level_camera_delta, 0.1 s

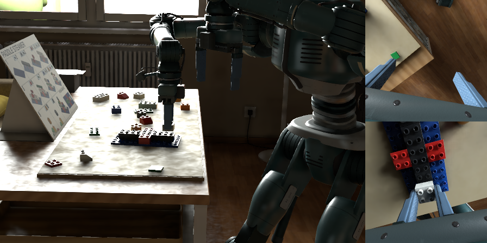R -30 450 1688, 1 100 0, 11 0 99, 30. L 87 266 1394, 0 100 0, 61 0 -79, 110. Base. Camera 520, 1 25 97, 100 -2 0

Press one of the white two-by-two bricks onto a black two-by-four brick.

R500502501500500501471 L500500500 B500500500
